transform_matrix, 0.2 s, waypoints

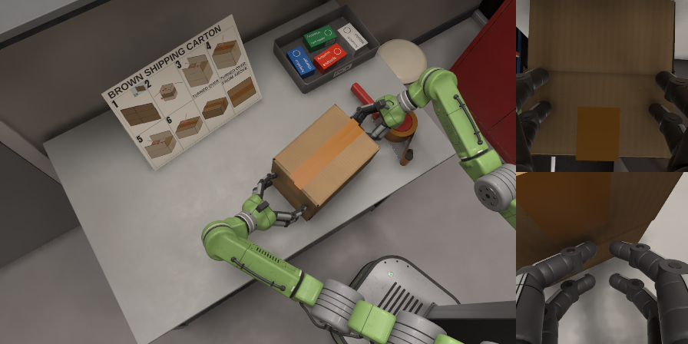R 588 -207 952, 38 59 -71, 84 -54 0, 11, tips 19 -12 146, 18 15 147, -18 15 147, -18 -15 147. L 623 91 966, -13 -87 -47, 99 -14 -1, 100, tips 18 58 147, 18 -58 147, -18 -61 146, -18 58 147. Base. Camera 489 394 2076, 20 -26 -94, -76 -65 2
right matrix: 0.387 0.839 0.382 0.588 0.597 -0.544 0.590 -0.207 0.703 -0.001 -0.711 0.952; gripper: 0.011; thumb: 0.019 -0.012 0.146; index: 0.018 0.015 0.147; middle: -0.018 0.015 0.147; ring: -0.018 -0.015 0.147
left matrix: 0.054 0.990 -0.133 0.623 0.468 -0.142 -0.872 0.091 -0.882 -0.015 -0.471 0.966; gripper: 0.100; thumb: 0.018 0.058 0.147; index: 0.018 -0.058 0.147; middle: -0.018 -0.061 0.146; ring: -0.018 0.058 0.147
base: 0.000 0.000 0.000

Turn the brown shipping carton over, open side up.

right matrix: 0.384 0.840 0.383 0.589 0.595 -0.543 0.593 -0.203 0.706 0.000 -0.708 0.963; gripper: 0.015; thumb: 0.019 -0.015 0.147
left matrix: 0.010 0.989 -0.150 0.623 0.460 -0.138 -0.877 0.086 -0.888 -0.060 -0.456 0.977; middle: -0.018 -0.058 0.147
